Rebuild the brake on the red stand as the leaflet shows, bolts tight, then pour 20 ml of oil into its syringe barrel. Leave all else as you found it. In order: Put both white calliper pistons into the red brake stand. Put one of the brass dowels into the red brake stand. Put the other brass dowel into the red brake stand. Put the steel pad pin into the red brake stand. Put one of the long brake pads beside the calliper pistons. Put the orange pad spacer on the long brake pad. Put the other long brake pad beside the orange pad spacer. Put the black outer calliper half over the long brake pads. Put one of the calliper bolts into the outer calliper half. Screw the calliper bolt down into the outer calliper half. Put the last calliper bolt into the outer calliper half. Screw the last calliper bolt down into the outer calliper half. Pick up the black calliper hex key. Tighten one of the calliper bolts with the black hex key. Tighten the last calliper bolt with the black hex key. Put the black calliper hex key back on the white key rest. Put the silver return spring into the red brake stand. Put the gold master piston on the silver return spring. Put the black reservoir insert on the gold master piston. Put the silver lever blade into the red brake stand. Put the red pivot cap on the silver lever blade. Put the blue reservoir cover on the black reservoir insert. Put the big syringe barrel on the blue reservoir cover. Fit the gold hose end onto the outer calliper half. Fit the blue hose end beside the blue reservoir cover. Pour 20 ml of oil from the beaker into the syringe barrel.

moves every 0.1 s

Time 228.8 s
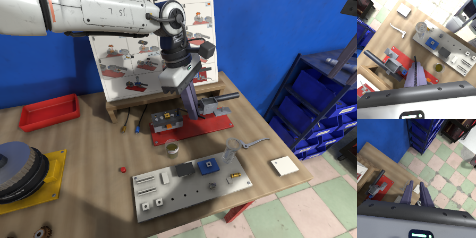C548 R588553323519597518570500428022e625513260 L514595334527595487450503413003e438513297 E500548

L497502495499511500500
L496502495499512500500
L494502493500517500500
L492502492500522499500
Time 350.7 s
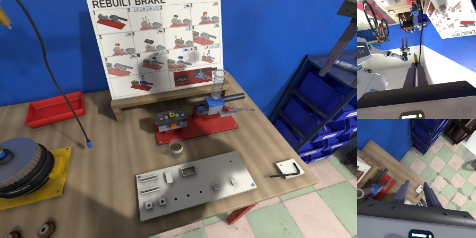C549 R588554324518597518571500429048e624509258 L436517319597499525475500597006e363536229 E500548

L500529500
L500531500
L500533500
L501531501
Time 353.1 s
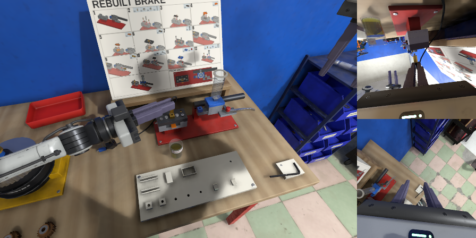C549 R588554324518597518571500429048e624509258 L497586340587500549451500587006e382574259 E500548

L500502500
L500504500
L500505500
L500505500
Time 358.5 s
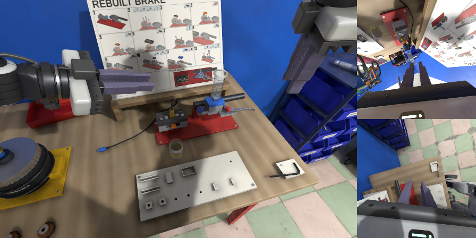C549 R566561327514598514483516403030e613505269 L483563336579537549461467586016e376512258 E500548

R494501501501510502500 L491491499501502509500e506475491
R495501501501510501500 L490493499501502509500e503485491
R495502500501509501500 L490494499501502510500e501490491
R495502500501509502500 L490493499501501510500e501490492
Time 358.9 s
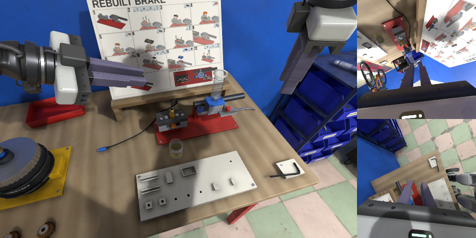C549 R564561327514598513470517406030e612504271 L479560335575545548468462587016e377504254 E500548

R495501501501510502500 L490493499501501509500
R495502501501510502500 L490494499501502509500
R494502501501510502500 L490493498501502509500
R490503501502518503500e493495503 L481490496502505517500e500493491
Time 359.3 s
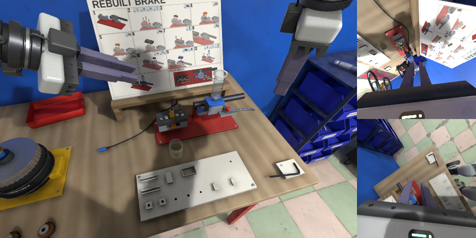C549 R561562328513598512454517413030e611504272 L474557334568556547477456587016e378499250 E500548

R483505502503530505500e489493506 L467486494502509528500e498498492
R479506503503537506500e487494508 L456485493502511534500e499501498
R479507503502539506500e486495509 L453488493500513535500e502502506
R480508503502539506500e486496508 L452493492498515535500e505502513
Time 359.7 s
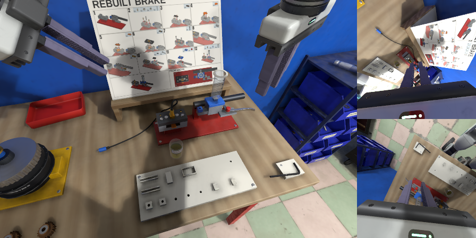C548 R553565329511599510416514448030e605501275 L457551332543581540513451586016e378500249 E500548

R479507503503539506500e486496508 L452496492496517534500e508500516
R479506503502539506500e485495508 L453499492494517533500e512492515
R479507503502539505500 L453501491493518533500e515485512
R479507503501539505500 L451503490491517531500e513487508
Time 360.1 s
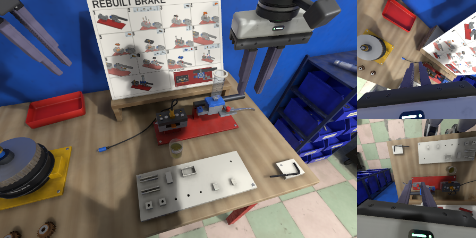C549 R544568330508599508400508504030e598499279 L436550328506596527554474580016e382497255 E500548

R479507503501540505500 L449506490490515527500e507493504
R479507503501540504500 L455507492493511518500e499500498
R479506503501539504500 L465506494496506509500
R479506503501539504500 L479505496498503504500
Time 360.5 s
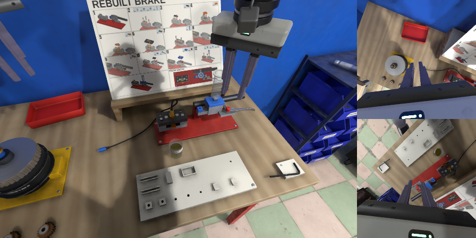C549 R535571331505600505420501560030e590497282 L417552325483597519571499571016e382497254 E500548

R480507502500539504500
R480507503499540503500 L500501500
R479507503499540503500
R476508503500539503500
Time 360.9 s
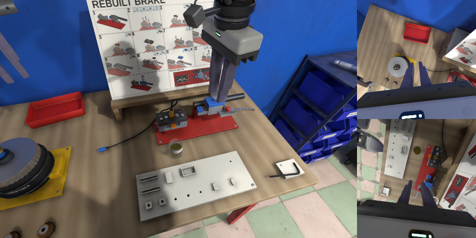C549 R527573333503600502461499592030e582496285 L415553325482597518571500570016e381497254 E500548

R473509503499538502500
R471509504499530502500
R472509504500519501500 L500500500
R480506503500510501500
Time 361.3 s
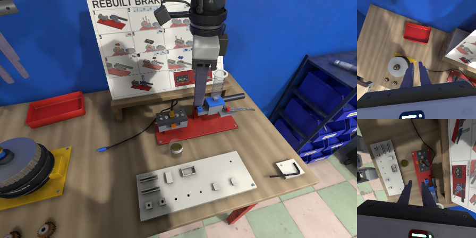C549 R513578334501600500512500599030e571497288 L415553324482597518571500570016e381497254 E500548

hold
hold
hold
hold
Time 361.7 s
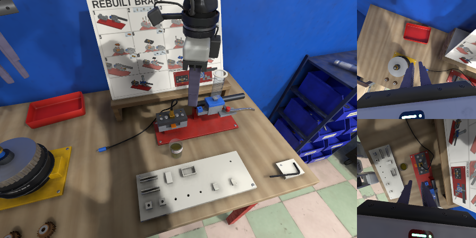C549 R511578335500600500516500599030e569498289 L415553324482597518571500570016e381497254 E500548

B500500506
R500500500 B500500521
R499500500 L499500499 B500500539
B500500553
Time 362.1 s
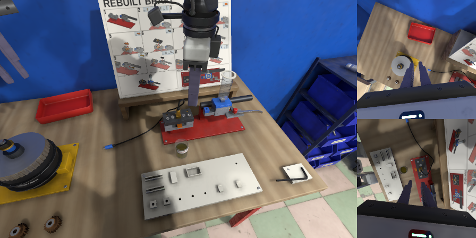C549 R511578335500600500515500599030e567498290 L415553324482597518571500570016e380497251 E500548

R498500500 L498500499500499500500 B500500561
B500500562
B500500558
B500500548
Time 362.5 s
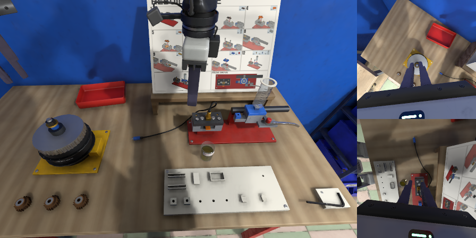C549 R511578335500600500515500599030e567498290 L414553324482597518571500571016e380497251 E500548

B500500532
R501500500 L501500501 B500500514
R502500500 L502500501
L502500501
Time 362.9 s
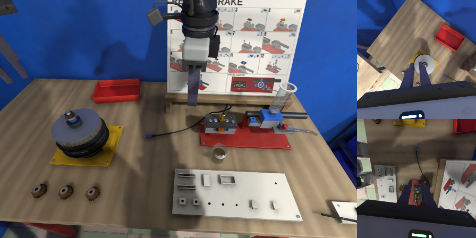C548 R511578335500600500515500599030e569498289 L414553324482597518571500571016e381497254 E500548

hold
hold
hold
hold
R491507500
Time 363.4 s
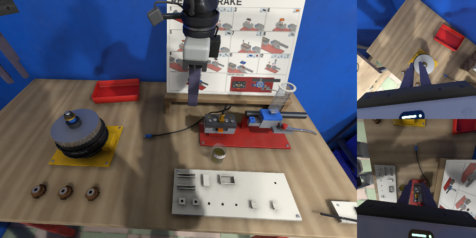C549 R511578335500600500515500599030e569498289 L415553324481597518571500571016e381497254 E500548

R480516500500499500500
R470526500500496500500
R463533500500494500500
R459538500500493500500
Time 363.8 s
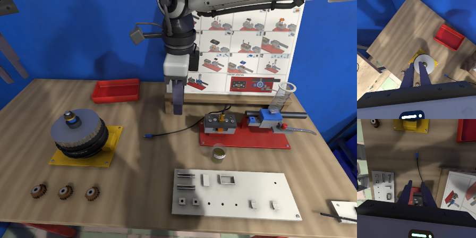C548 R499589335500600500510500599030e558504292 L415553324481597518571500571016e381497254 E500548

R459541500501492500500
R464542500501493501500
R470540500501494501500
R481533500500496501500
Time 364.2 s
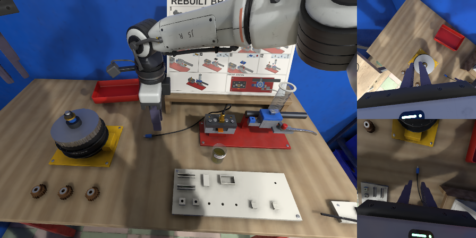C549 R483607335500600500500500600030e543517295 L415553324481597518571500571016e381497254 E500548

R491523500500498500500
R497512501
hold
hold
